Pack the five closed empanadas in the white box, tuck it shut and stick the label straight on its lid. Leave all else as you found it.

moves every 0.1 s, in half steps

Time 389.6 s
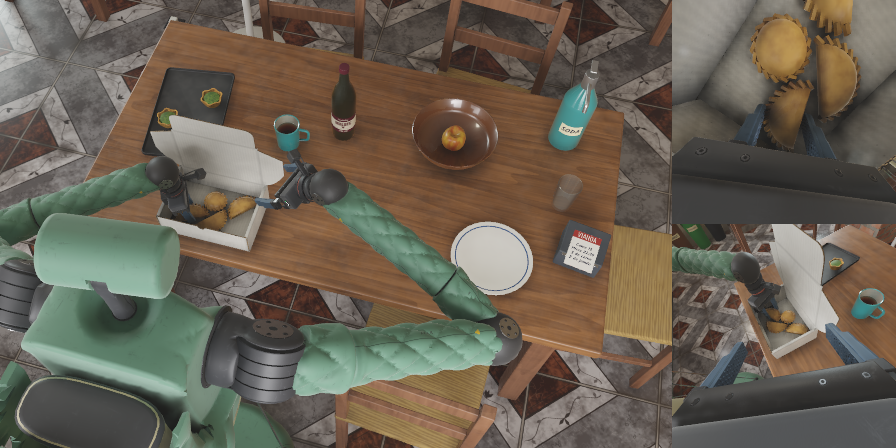C559 R456878503434561543554500584110e585875401 L389951525517599503522500402060e266899470

hold
hold
hold
L501470497
L501440497
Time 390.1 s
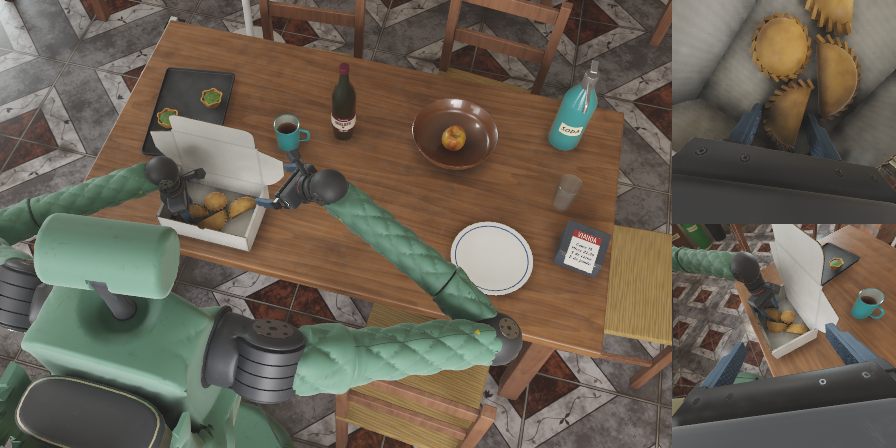C559 R456878503434561543554500584110e585875401 L389951525517599503522500402060e266899470

L498408501
L488396503499502498504
L461400516501510493500
L431418528499518489510
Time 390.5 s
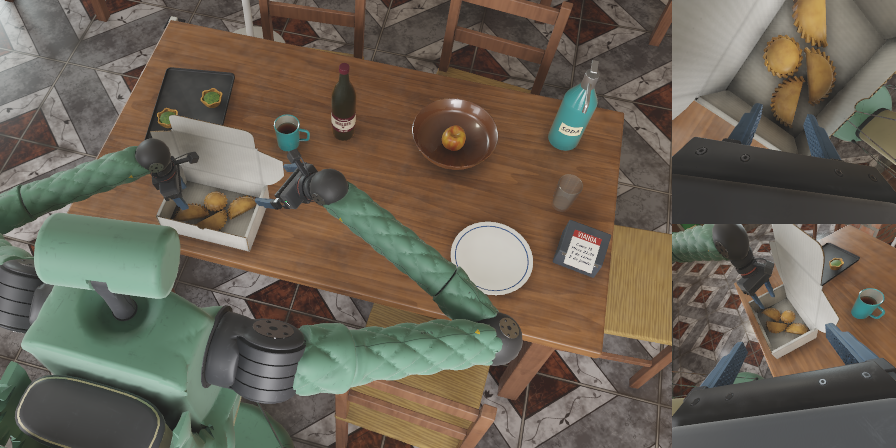C559 R456878503433561543554500584110e585875401 L386930527519598504519500402061e261891473

L406434540500524487500
L398444546501526484505
L400450554501528484500
L415454560499528483503e461454479
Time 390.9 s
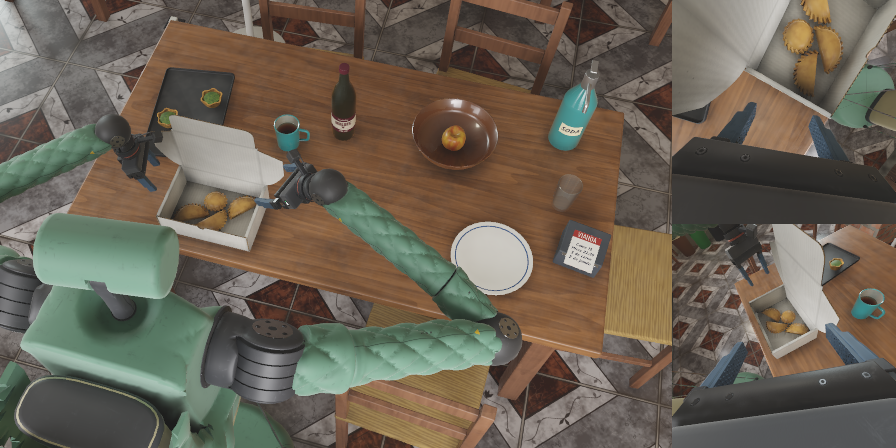C559 R455878503434561543554500584110e585875400 L369919535528596500504499400075e246874467

L437462572499530483500
L459470581499528483500
L484478596499528483500
L508486605497528484500
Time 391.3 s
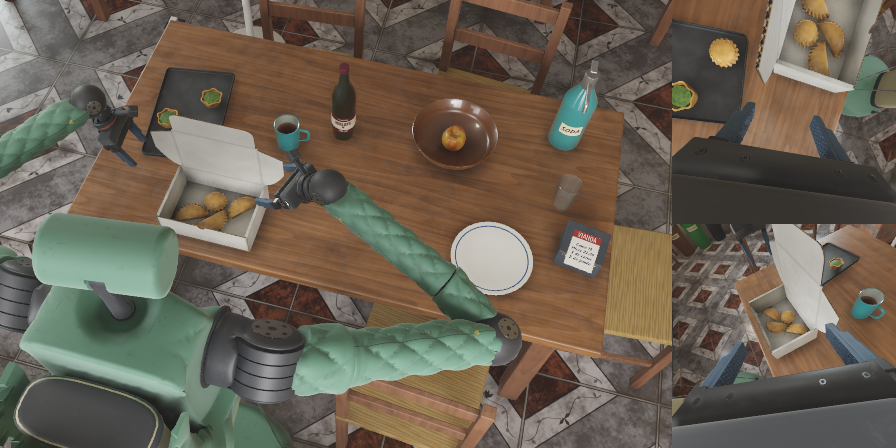C559 R455878503434561543554500584110e585875400 L357912553540591491481499402078e246872469

L531498607497530484500
L547506604496530486500
L562522584496528486500
L575536569496528486500
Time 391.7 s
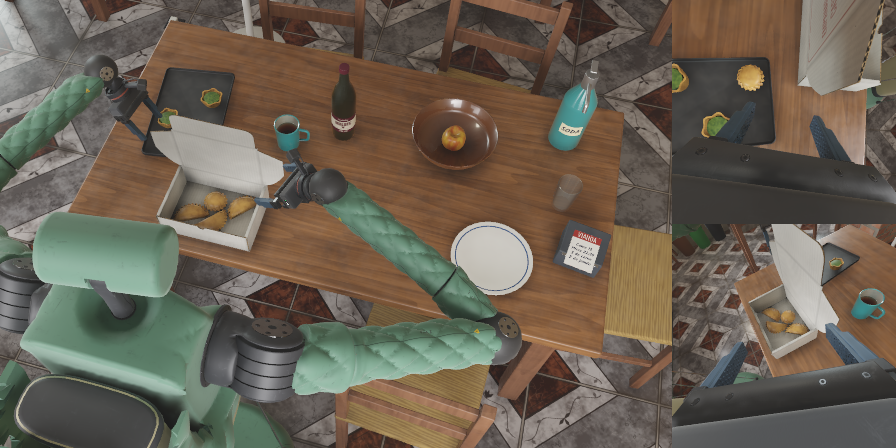C559 R455878503434561543554500584110e585875400 L364914575547586479460499408078e264881484

L587554548496528486500
L595566532493528486500
L601576521491528486500
L598574516492526488500
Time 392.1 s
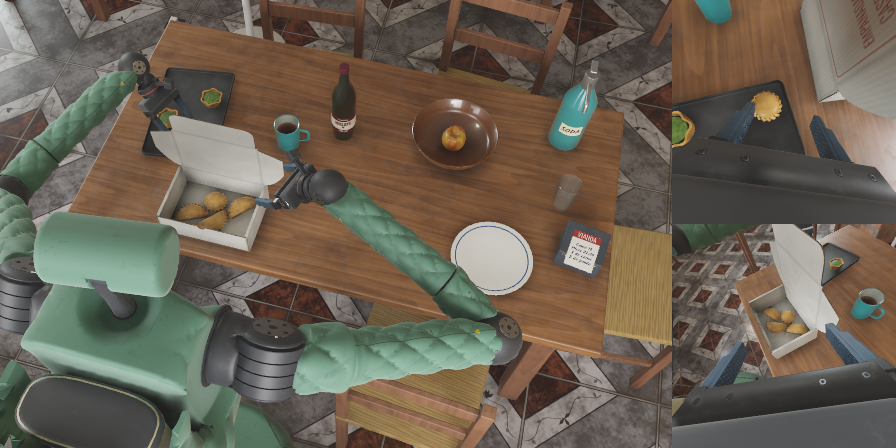C559 R455878503434561543554500584110e585874400 L380925583550580466444499417078e287889496

L562546506497516493500
L524516500
hold
hold
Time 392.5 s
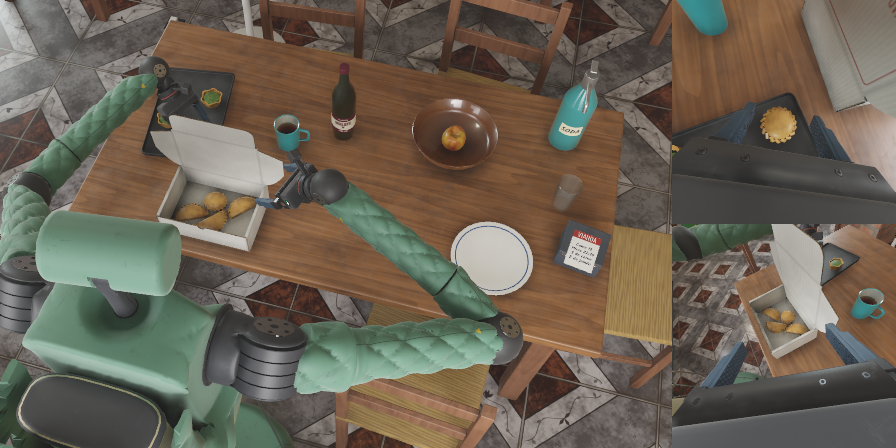C559 R456878503433561543554500584110e585874400 L391934584550576459436500423078e296892499

hold
hold
hold
hold
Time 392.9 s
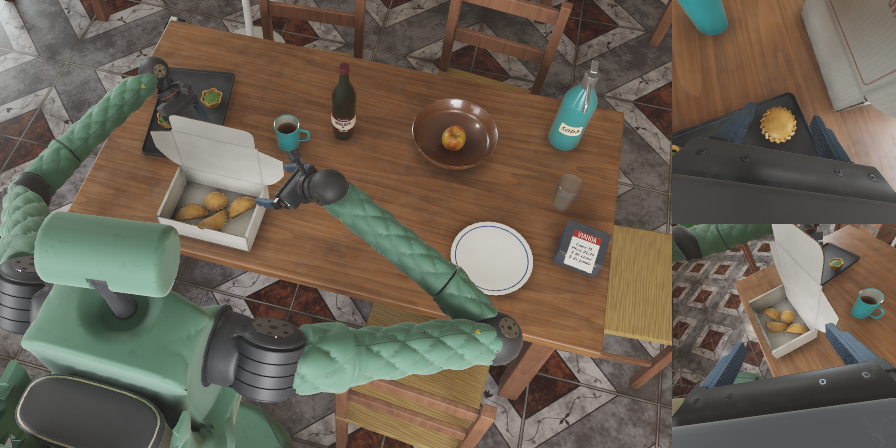C559 R456878503434561543554500584110e585874400 L391934584550577459437500423078e296892499

hold
hold
L497530499
L497562499500502500500
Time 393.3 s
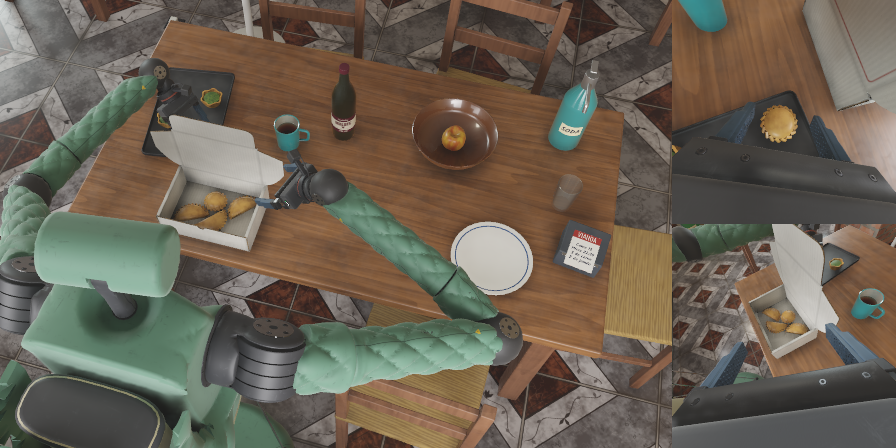C559 R456878503434561543554500584110e585874400 L391938585550577459437500423078e296892499

L498568496
L499546498
L499530498
L499524498
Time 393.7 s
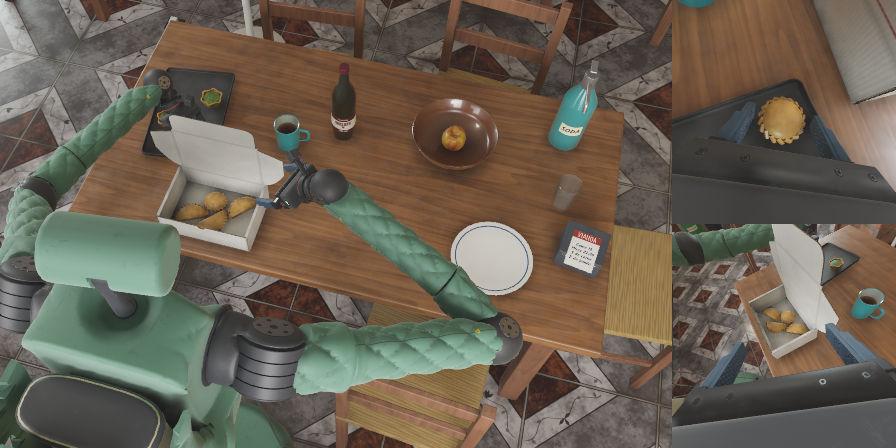C559 R456878503433561543554500584110e585874400 L391948585549576459436500423078e299895498

L499512498
Le520508504
L499496498
L499498498501500502497
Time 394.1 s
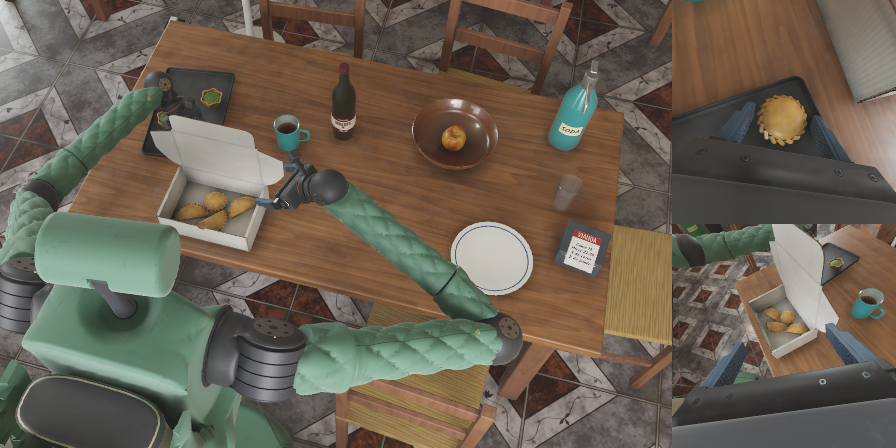C559 R456878503433561543554500584110e585875400 L391949584549577459436500423078e299897498

L499496498
hold
L499496498500500500497
hold
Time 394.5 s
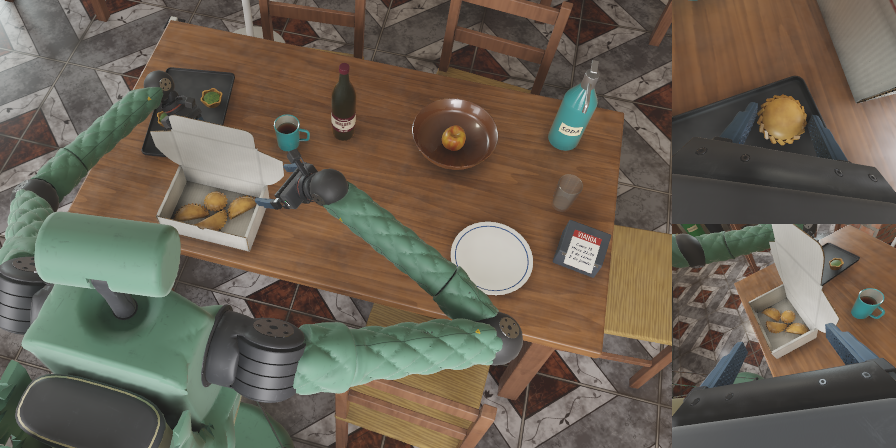C559 R456878503433561543554500584110e585875400 L391949585549577459436500423072e299896498

L499496498500500500497
hold
L499498498500500500497
hold
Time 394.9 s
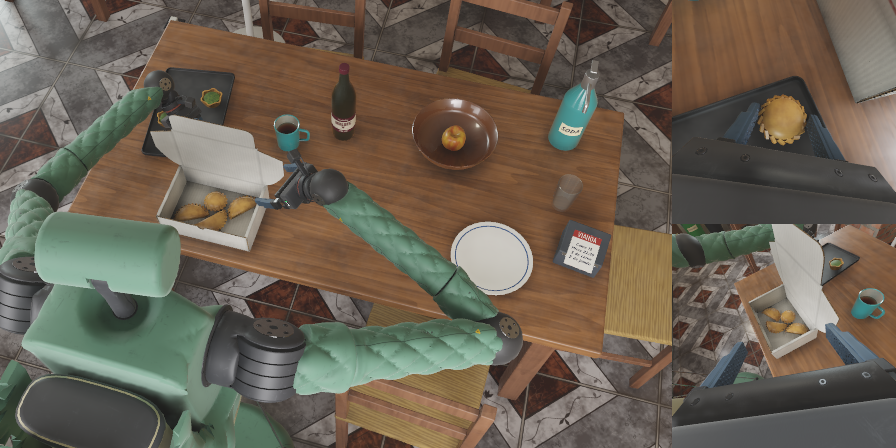C559 R456878503433561543554500584110e585875400 L391949585549577459436499423067e299896498

hold
L499498498502500499497
hold
hold
L499474498
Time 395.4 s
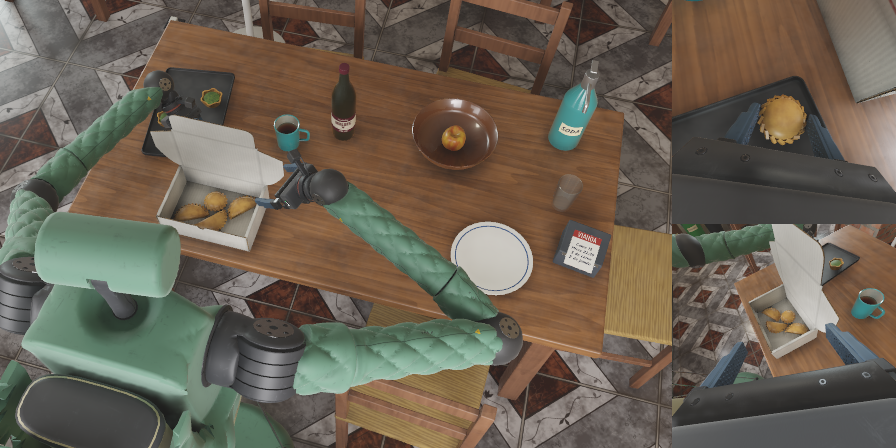C559 R456878503433561543554500584110e585875400 L391949585549577459436500423066e299896498

L496446497
L484422494
L466420485
L432430473499498498500
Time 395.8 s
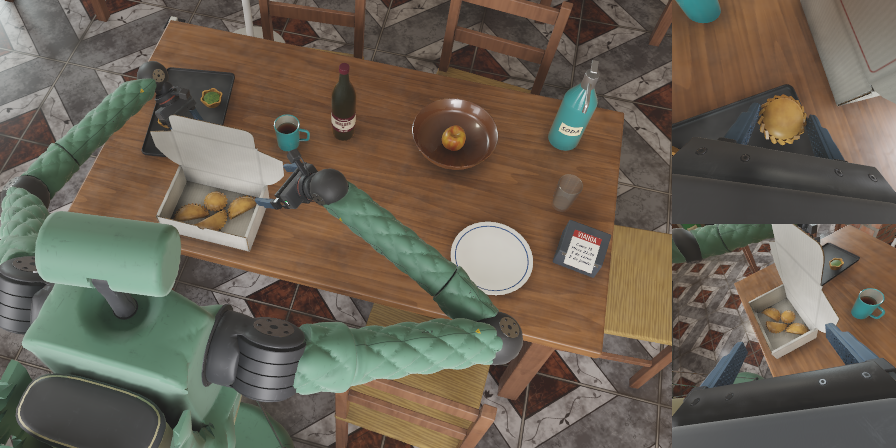C559 R456878503433561543554500584110e585875400 L387936583549577460436500423066e293892498

L405444463
L390454455
L391456448500498500500
L402464438
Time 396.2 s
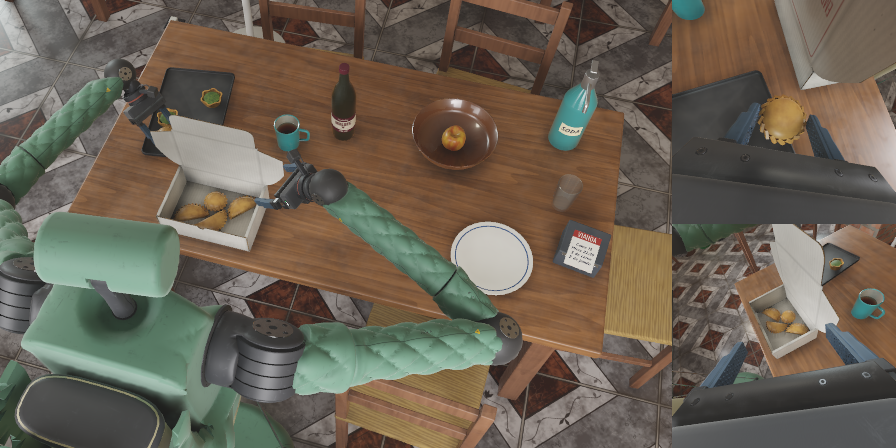C559 R456878503434561543554500584110e585875400 L370927576550577460437501422066e273887488

L412470427498498501500e421482440
L431476411
L443484399
L460490388499498498500
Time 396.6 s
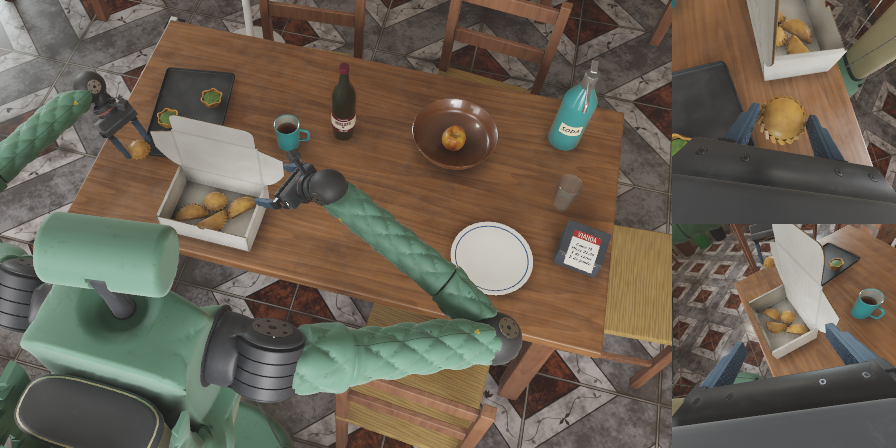C559 R455878503434561543554500584110e585875400 L352922557550577461438500422066e254881473

L479496386
L504500392
L531500410498498501500
L560502425
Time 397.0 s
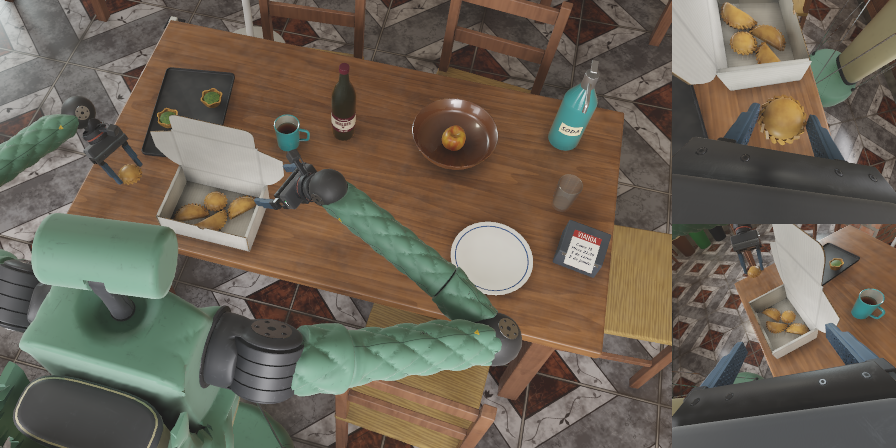C559 R455878503434561543554500584110e585875400 L352922536551577462439501421066e242875461

L583502436
L602502449499498498500
L615502459
L623504462500498500500
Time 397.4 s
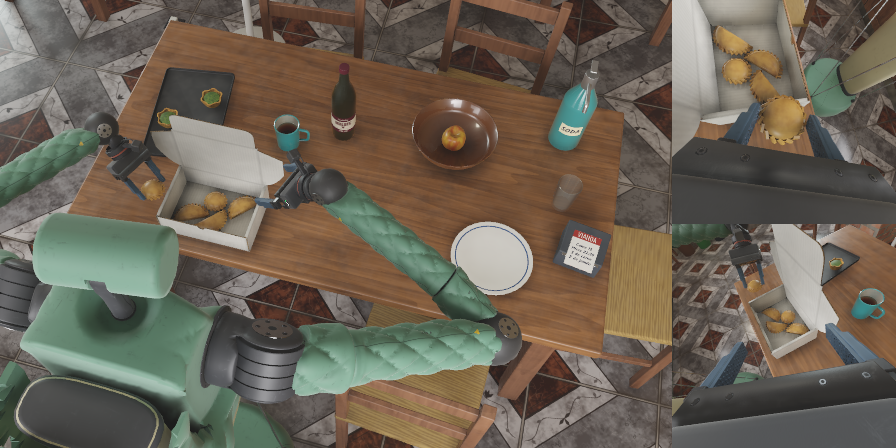C559 R455878503434561543554500584110e585875401 L371923525551577462440500420066e248883463

L625502465
L624502463500498500500
L626502462
L626502462502498499500
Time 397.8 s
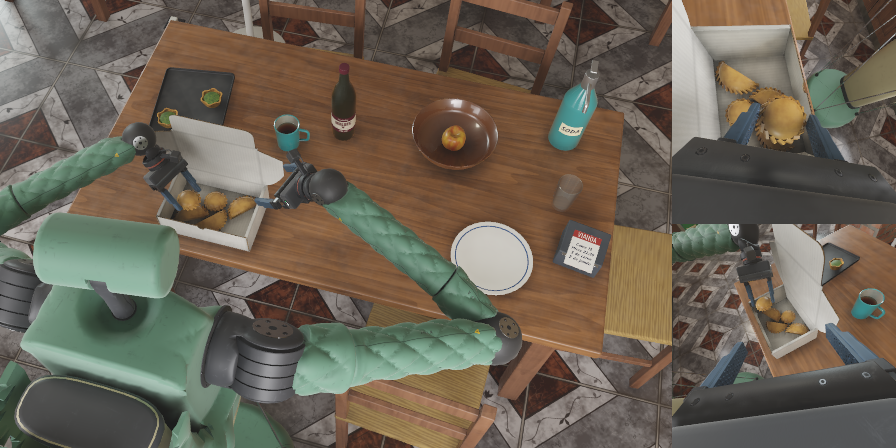C559 R455878503434561543554500584110e585875401 L397924518552577462441499419066e263895471

L627504464502498499500
L627504464
L615502468500496500500
L576500477
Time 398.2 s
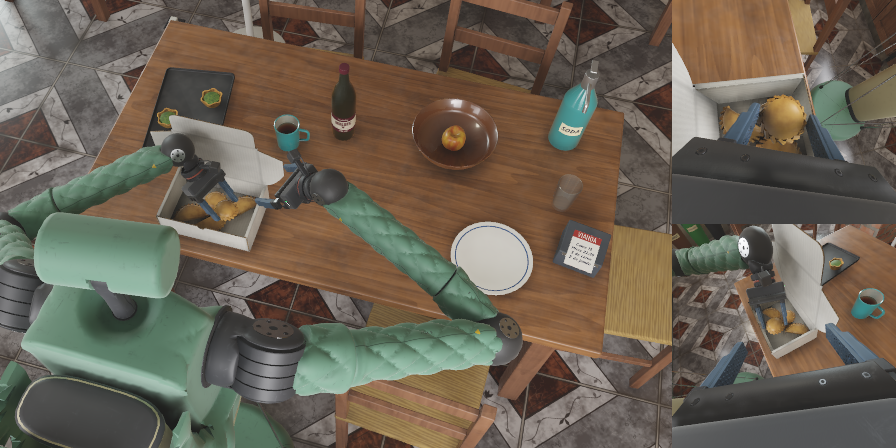C559 R456878503433561543554500584110e585875400 L423926511552577463442500418066e282906479

L526498490
hold
hold
hold
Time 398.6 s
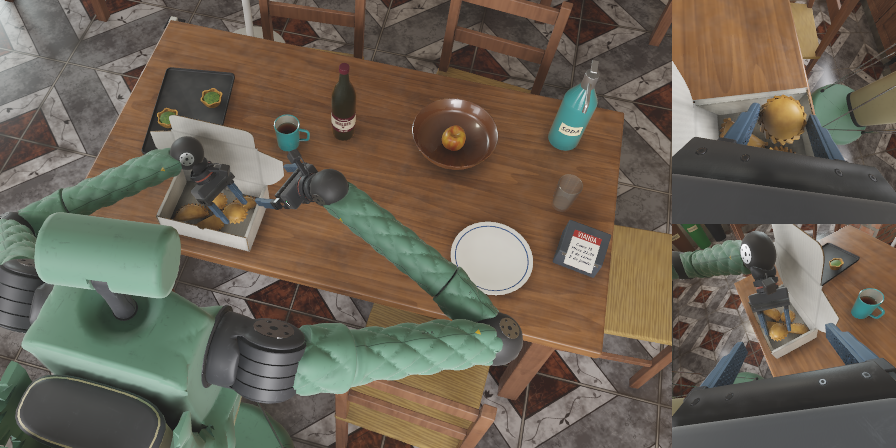C559 R456878503433561543554500584110e585875400 L427926510552577464443500418066e285907479

hold
hold
hold
L500530500
L500564500499500498500e510526480
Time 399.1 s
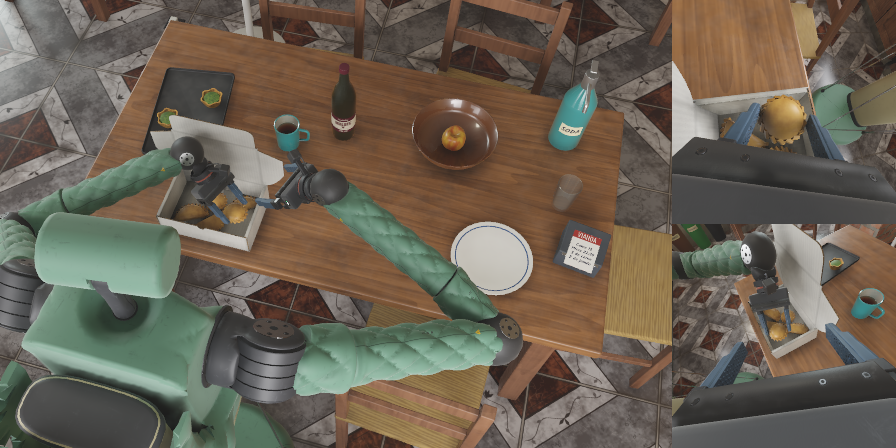C559 R456878503433561543554500584110e585875400 L427926510552577464443500418066e285908479

L500584500e511532473
L498578501e511526477
L500562500
L499544498502500499500
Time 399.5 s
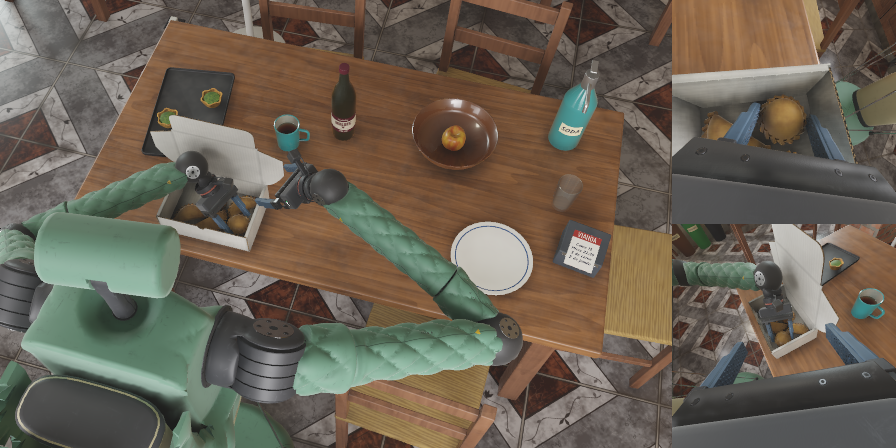C559 R456878503433561543554500584110e585874400 L427944511553576463443500418066e286913474

L497528499
L497522499500500500509
L497512499500500500500
hold
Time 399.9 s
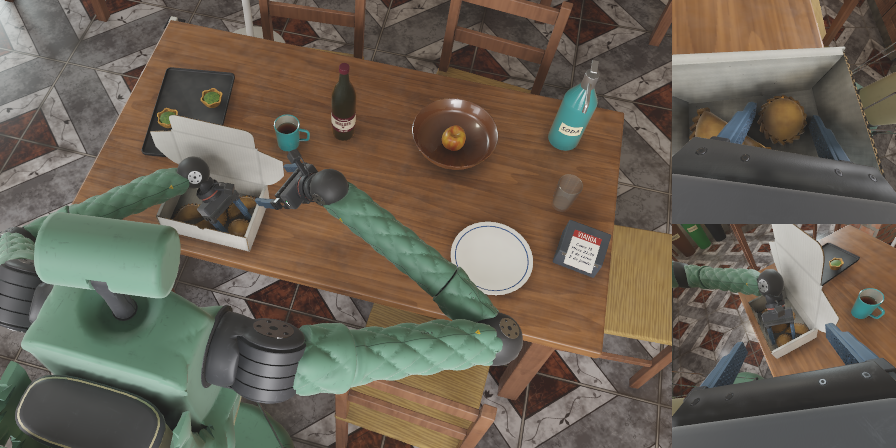C559 R456878503433561543554500584110e585875400 L427950511553576463443500418075e286914472

hold
hold
hold
R502510537495488485475 L499470498
R507524576489478472460 L499440498
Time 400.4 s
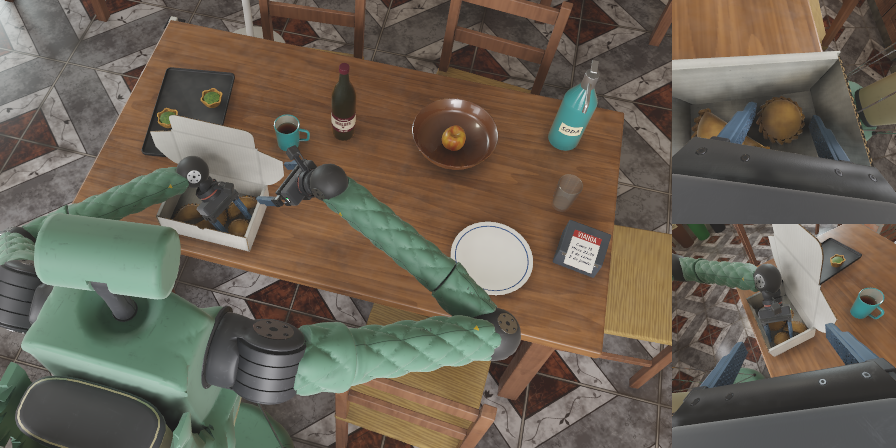C559 R456879508435566538549498587110e584874404 L427946510553576463443500418075e286914472

R510530601486472465460 L495410503
R511532599486472465460 L484398508
R512528596486470465460 L452406516501496502500
R511524583486474467468 L420434527502494504500
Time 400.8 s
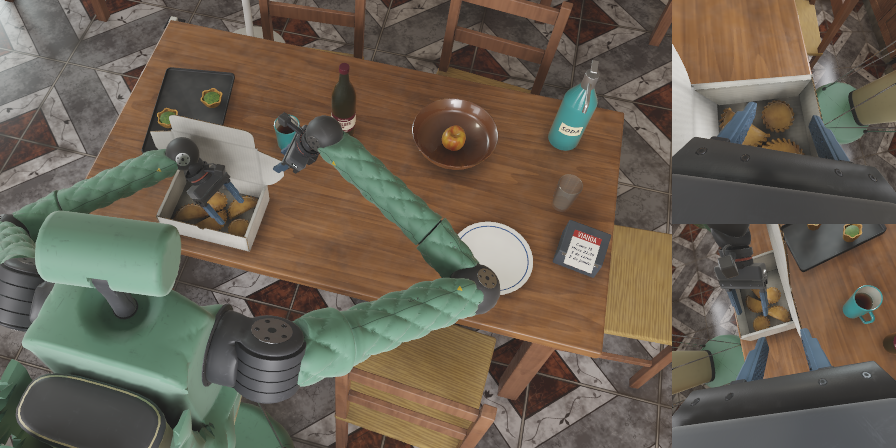C559 R459886526446582520532498595046e575871428 L423930513553577464444500417075e282907477

R507512552492484477500 L392456538502492504500e426454484
R501502517498494490500 L381466543504492503500
L377472545502490504500
L378470547503490505500
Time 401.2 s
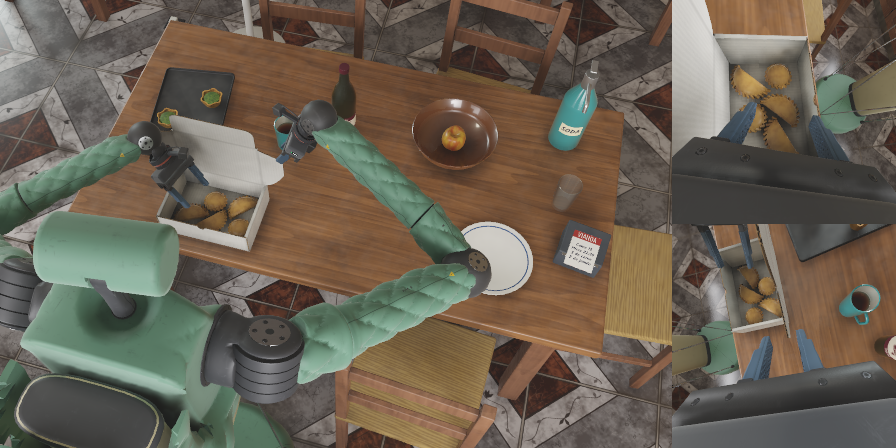C559 R460888533453587513525499597034e571869437 L399922522553579469449500414075e264895472

R504498498 L379472548503490505500
L377472549503490505500
R502498499 L377474549503490505500
L377470549503490505500
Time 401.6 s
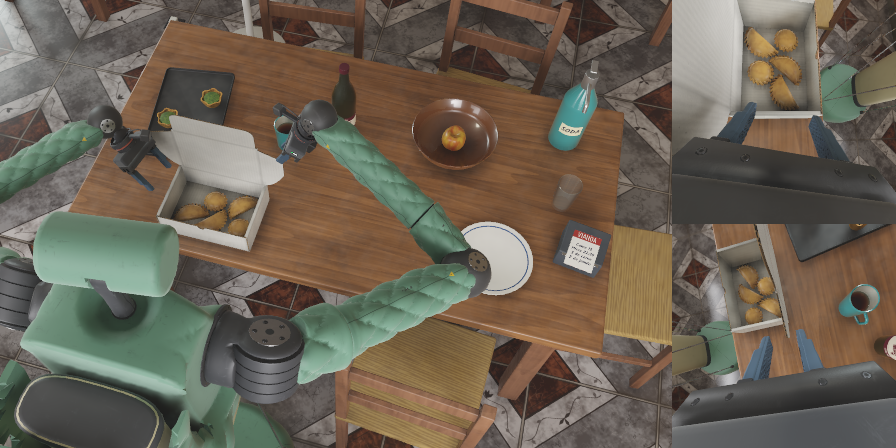C559 R460888533453587513525499597034e571869437 L371916533552581475457501410075e248880465

L389472550503490505500
L398474560503490505500
L423478572503490505500
L451482583503490505495
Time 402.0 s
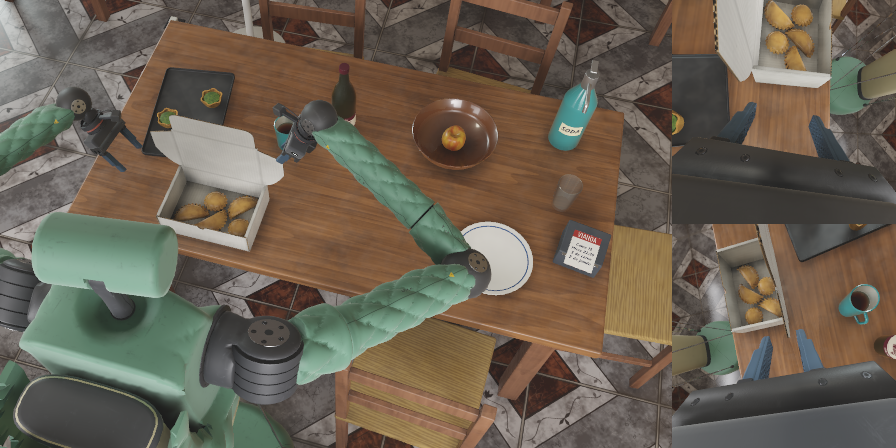C559 R460888533453587513525499597034e571869437 L351912547551584480463500407075e240870462

L492480586503490505500
L525470581503490507479
L549446552503490507500
L560422516505490506480
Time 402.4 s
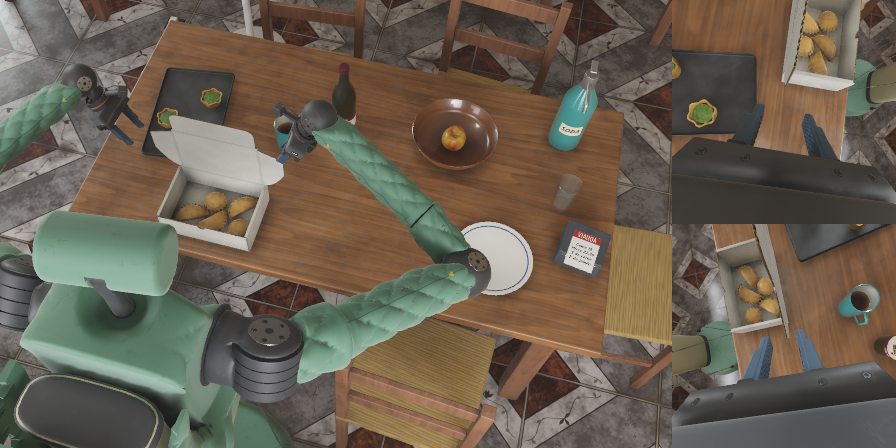C559 R460888534453587513525499597034e571869437 L355906561549586484469500405054e248873471

L566400484504490505500
L564394472503490505500
L543430478
L517474490
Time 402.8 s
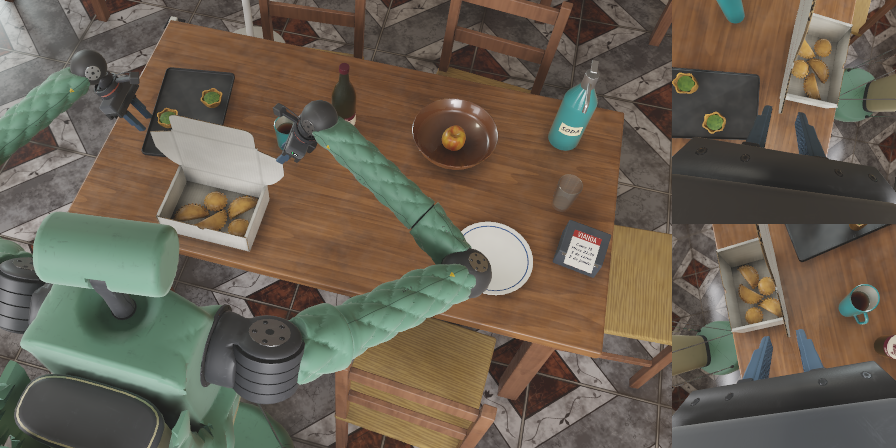C559 R460888533453587513525499597034e571869437 L366888558547588489475501403034e252871478

L504496498
hold
L501496497
hold
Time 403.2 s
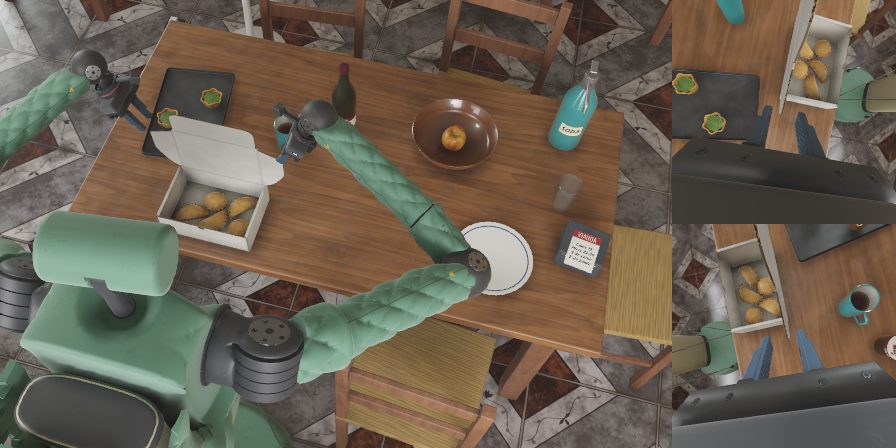C559 R460888533453587513525499597034e571869437 L367888558547587488475501403034e253871478

R502496495 L502496495
R502496495 L504496494
hold
R501496497
hold
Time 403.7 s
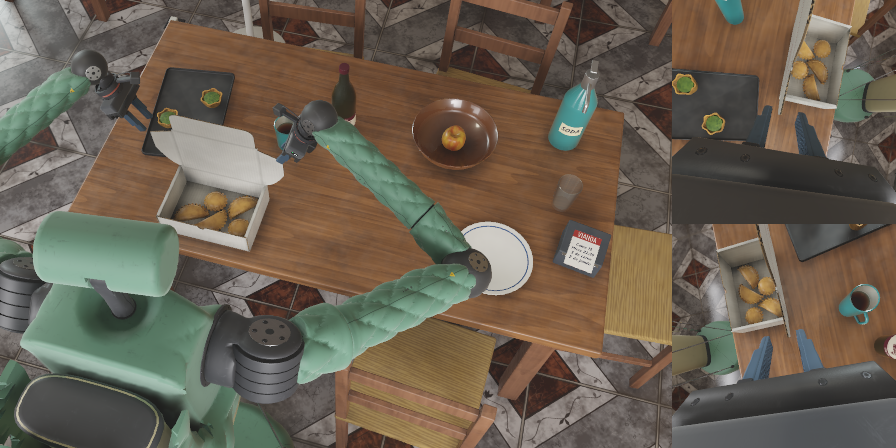C559 R460888533453587513525499597034e571869437 L367888557547587488475501403034e252871478

hold
Re500488509
Re507468510
Re513454509
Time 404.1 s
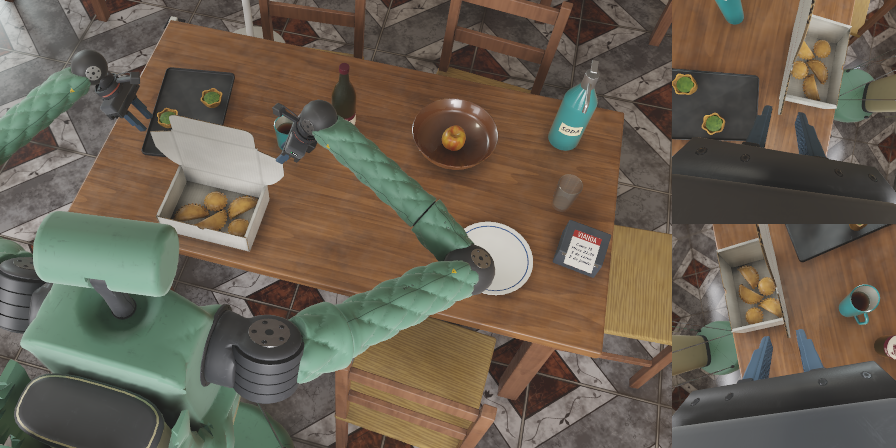C559 R460888533453587513525499597034e572865437 L367888557547587488475501403034e252871478

Re513452509
Re510454511
Re505464511
hold
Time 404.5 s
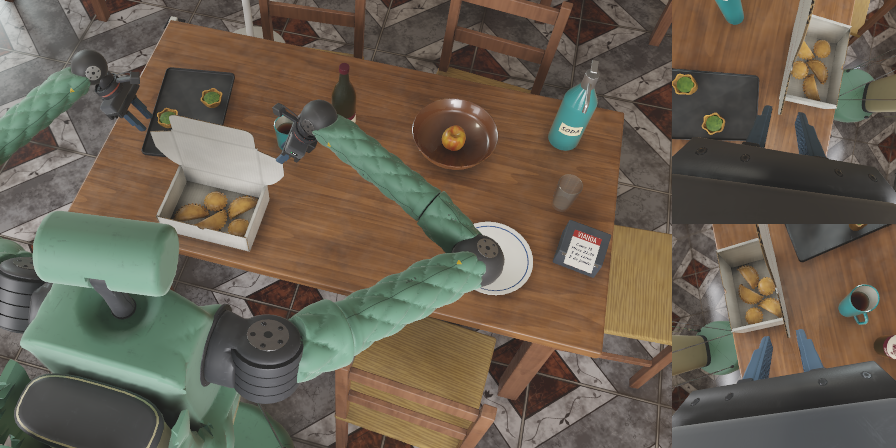C559 R460888533453587513525499597034e575855438 L367888557547587488475501403034e252871478

hold
hold
R484530503 L518528496
R467560509500500500492 L533560491502500499492
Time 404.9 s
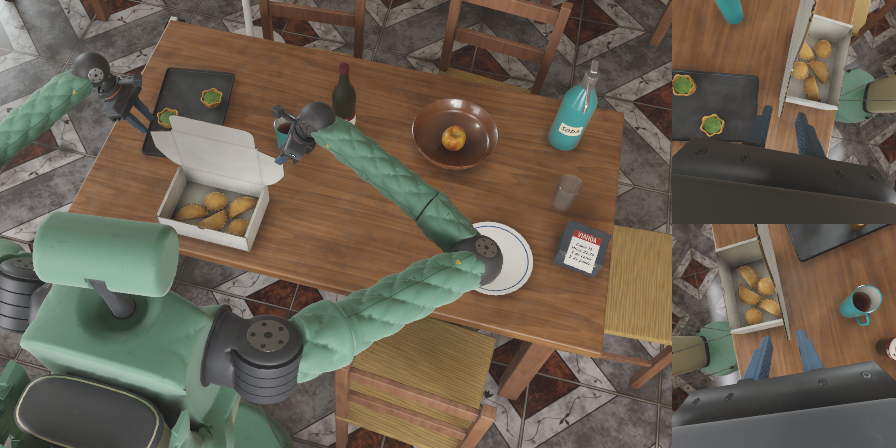C559 R459890533453587513525499597034e575856439 L368890557547587489475501403034e253872478

R462570509 L538570491
R469556508500500500484 L531556492500500500484
R479538503 L522534494
R491516500502500499466 L512516492501500502482
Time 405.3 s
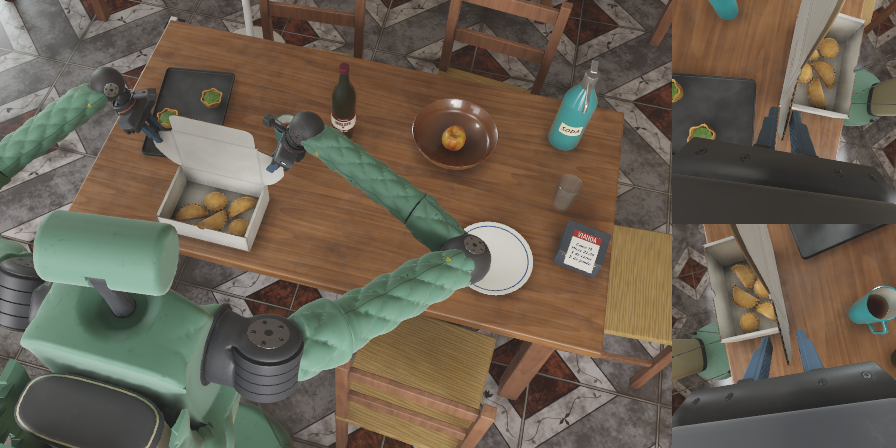C559 R452902536453587513525500597034e570863442 L374902556548587488475501403018e256877478

R498504496
hold
hold
R499498498500504500500 L501500497500496500500
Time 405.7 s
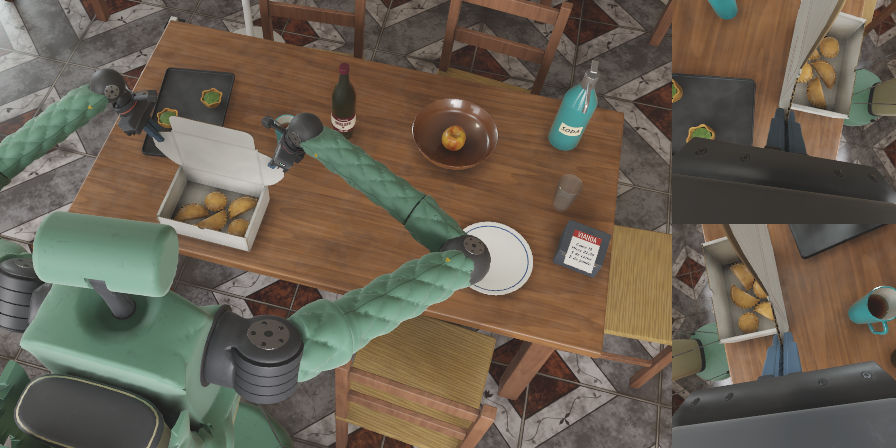C559 R451903535454588513525499597002e570863442 L375903556547587489475501403002e256878478

R498498492500524500500 L500500491500474500500e497512488
R495498485500546500500 L499498485500452500500
R492498479500558500500 L500498478502440499500
R490498478500562500500 L502498477500438500500
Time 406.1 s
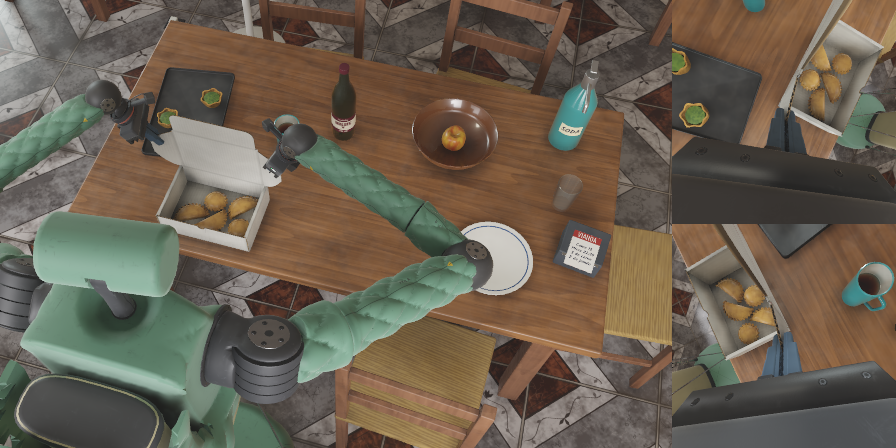C559 R450903533460587527554499584002e571864440 L374903553549587505507502400002e252878473

R487498482500564500500 L505498478500438500500
R486498484500564500500 L506498480500438500500
R485498487500562500500e474524521 L508498481498438501500
R483498488500562500500 L511498481498438501500
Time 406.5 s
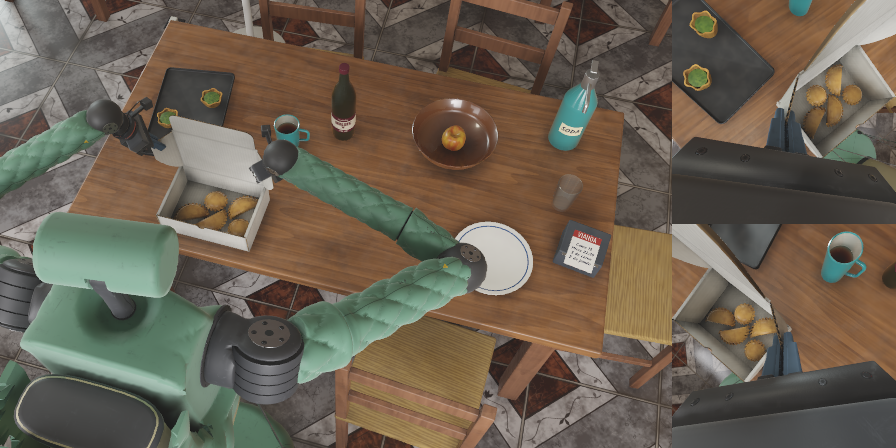C559 R448903530475587543585499552002e569869440 L376903549543587525549501413002e248878467

R482498491500562500500 L512498483498438501500
R482498491500560500500 L514500482498438501500
R481498493500560500500 L515500484500440500500
R480498496500560500500 L517500485500440500500
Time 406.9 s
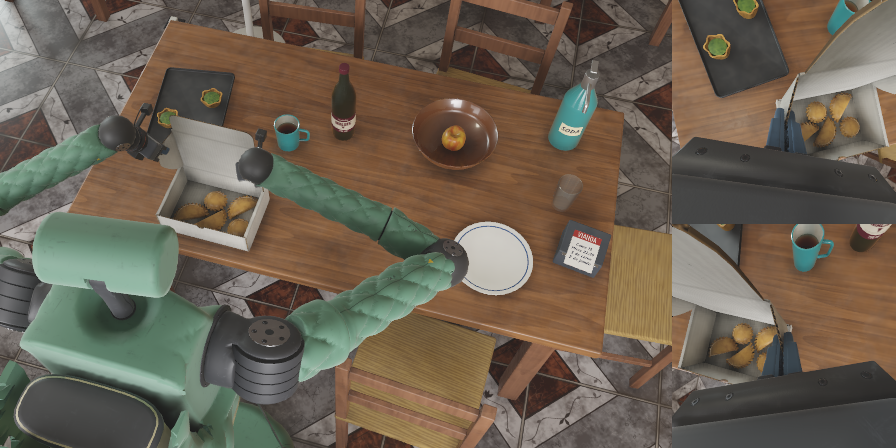C559 R444903529495587550599499511002e560876447 L378903546529586542582501442002e252884468

R481498498498562501500e435532549 L519498489498438501500
R484498499498554501510e448508549 L518498491497446499510e567560524
R496498500498514501507e489484523 L507498497498486501506
R510498498500470500516 L495498503500530500510
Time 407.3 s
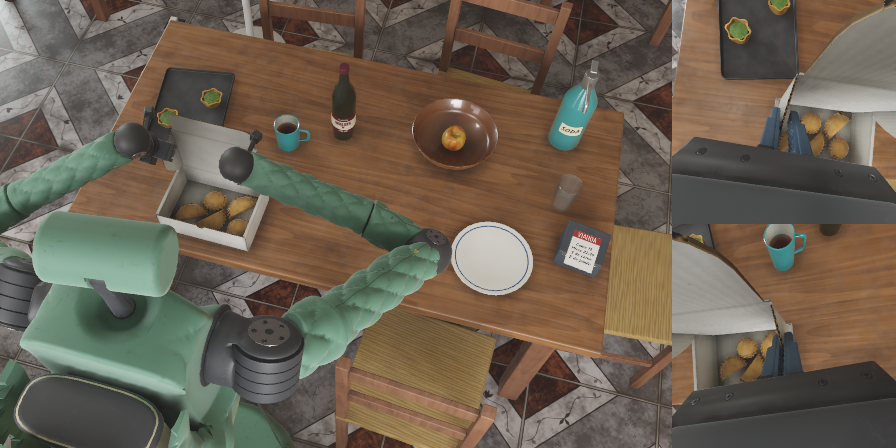C559 R441903529508587549599500485004e551878455 L380903545517587547594500466013e262894471

R521498497499442498500 L486496507501558502500
R523494498500432500518 L484496508500568500519
R522494500500432500500 L485494511500570500500
R522492500500434500500 L484490512500566500500
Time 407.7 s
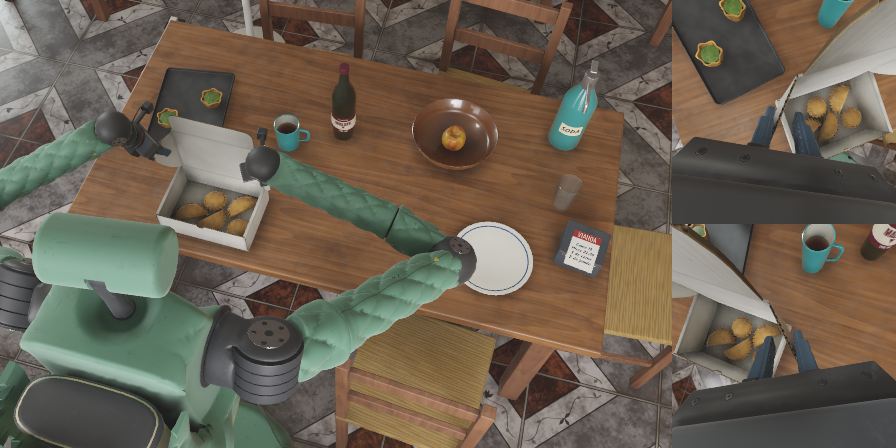C559 R446903529484587547594498534027e564871446 L377903548537587533565501424026e251882468

R523472492498452501500e541456474 L479470501500546500500
R525448477499472503505 L469448490499528498505
R527434467503482505500 L464434484502518495500
R528440471507482510511 L464440488501518488511
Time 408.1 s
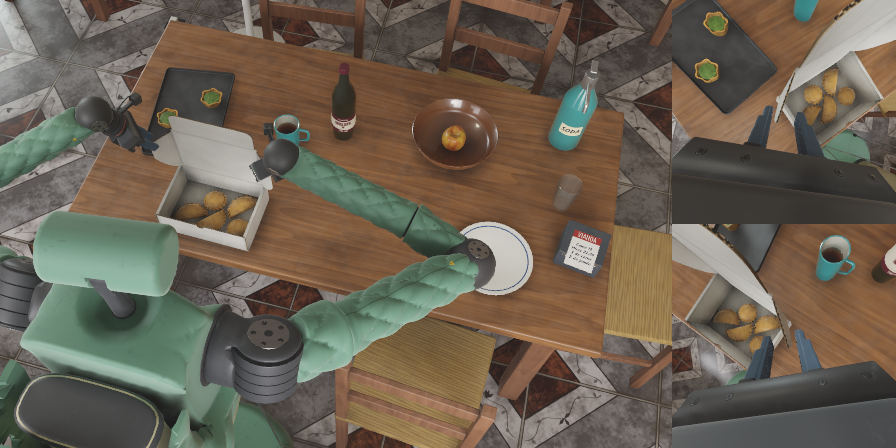C559 R450895526474587543585500552032e572862439 L371895547544586525549501413031e243872465

R536462487513472518500 L466462503502530477500
R538488500517458527507 L471486518502540468507
R536506510517458527500 L481504525502540468500
R526510512516466524507 L488510521502534472507
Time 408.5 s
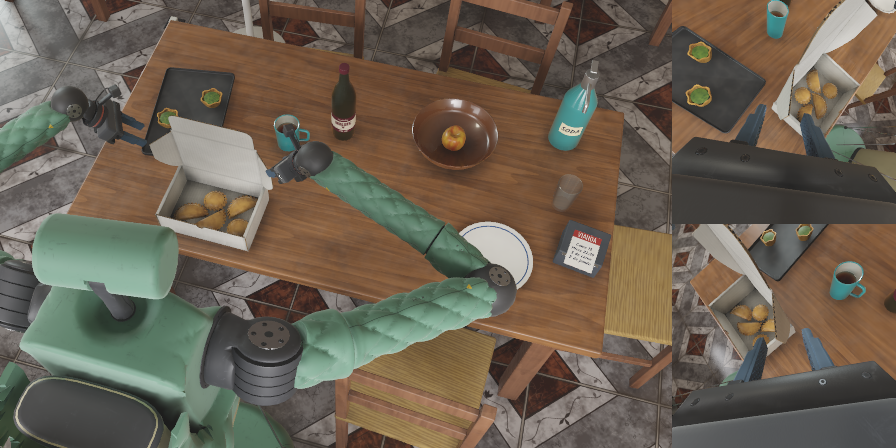C559 R457891525449575542567505574057e582861424 L365891550566574512524495403056e237867458

R518512509514472520500 L492512515502530477500
R514512507514472520509e509510472 L491510513502528477509
R512512506514472520500 L496512511502528477500
R508516507514472520508 L502514508502528477509
